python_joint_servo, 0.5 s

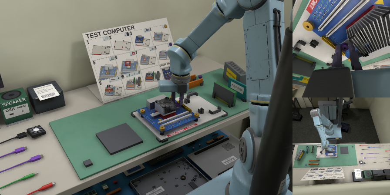R joints 37 24 40 124 -36 46 -144, 457 -37 66, 0 0 -100, 49 87 0, 17. Torso joints 465. Base. Camera -257 564 625, 73 -46 -50, -55 -84 -2
arm.servo_j([0.649, 0.424, 0.691, 2.156, -0.629, 0.806, -2.510])
arm.gripper.move(0.017)
torso.move(0.465)
base.move(0.000, 0.000, 0.000)

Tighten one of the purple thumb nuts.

arm.servo_j([0.425, 0.366, 0.428, 2.169, -0.451, 0.759, -1.574])
arm.gripper.move(0.007)
